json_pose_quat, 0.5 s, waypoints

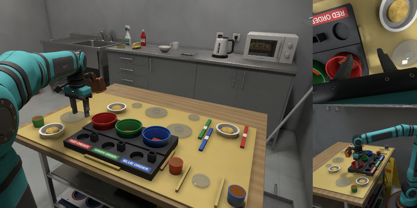R 505 201 112, 0 0 -100, 11 99 0, 59. Camera -148 -383 527, 86 31 -41, 35 -94 2
{"arm": {"position": [0.505, 0.201, 0.112], "rotation": [0.001, 0.055, 0.998, -0.002], "gripper": 0.059}}

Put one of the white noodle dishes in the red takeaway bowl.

{"arm": {"position": [0.449, 0.310, 0.082], "rotation": [0.000, 0.055, 0.998, 0.001]}}
